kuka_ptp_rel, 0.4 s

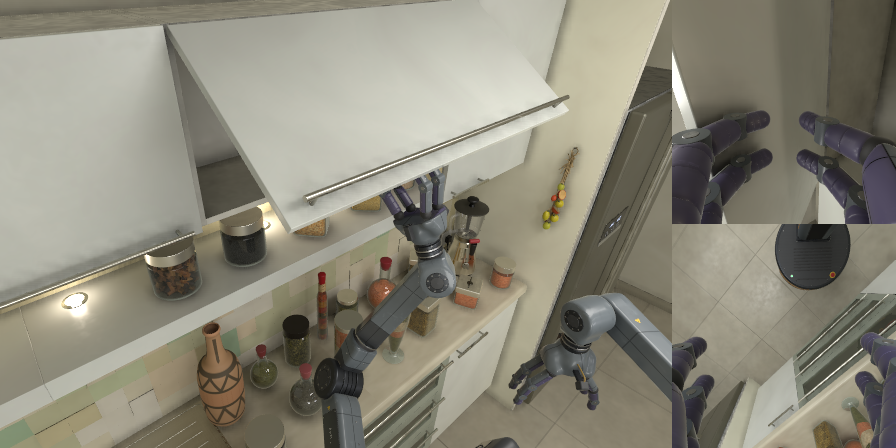R joints 15 140 18 107 -32 102 115, 380 -233 1384, 0 0 -100, 0 100 0, 151, tips 22 -87 176, 22 87 176, -22 87 176, -22 -87 176. L joints 98 14 -37 85 -60 -55 33, 496 178 1939, 27 35 90, 57 70 -44, 28, tips 22 24 176, 22 -24 176, -22 -21 176, -22 24 176. Torso joints 654. Camera -323 256 2303, 84 6 -54, 8 -100 1

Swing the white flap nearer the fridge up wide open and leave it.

R: PTP_REL {A1 -0.06, A2 0.06, A3 0.05, A4 -0.10, A5 0.04, A6 0.04, A7 -0.04}
L: PTP_REL {A1 14.21, A2 -9.11, A3 0.35, A4 -14.56, A5 3.09, A6 0.93, A7 -5.00}
L: GRIP(28.8)
L: SET_middle({middle_x 0.0, middle_y -1.6, middle_z -0.2})
